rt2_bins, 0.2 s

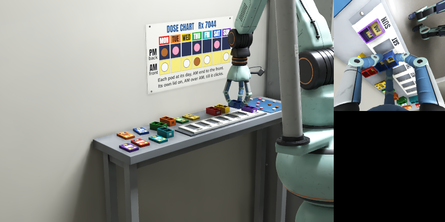R 406 -112 916, 0 1 -100, -51 86 1, 32, tips 0 -25 146, 20 11 146, -21 12 147. Base. Camera -861 1261 1416, 75 -60 -28, -63 -78 -2

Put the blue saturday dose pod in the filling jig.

0 125 116 120 127 127 128 224 128 126 130 130 129 130 126 129 130 128 128 128
